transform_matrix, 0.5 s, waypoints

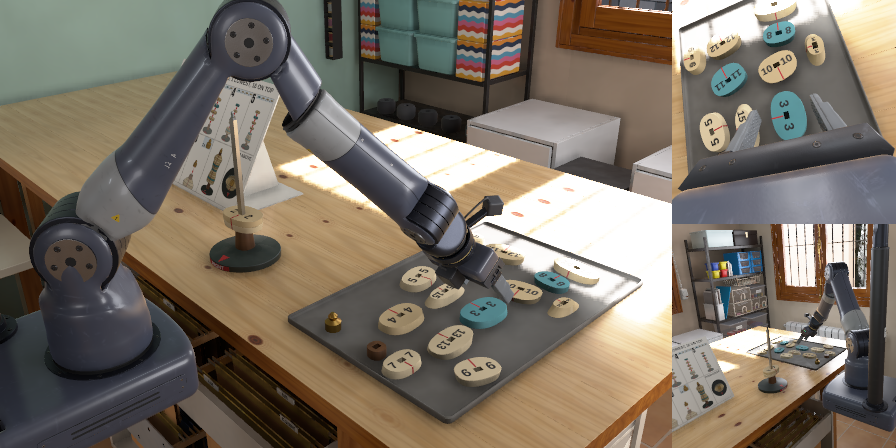R 583 -284 65, 64 0 -77, 0 -100 0, 73. Base. Camera -228 -888 647, 58 69 -43, 76 -65 -3
matrix: 0.769 0.004 0.639 0.583 0.005 -1.000 0.000 -0.284 0.639 0.003 -0.769 0.065; gripper: 0.073
base: 0.000 0.000 0.000

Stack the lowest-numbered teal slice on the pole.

matrix: 0.770 -0.005 0.638 0.583 -0.002 -1.000 -0.006 -0.283 0.638 0.003 -0.770 0.025
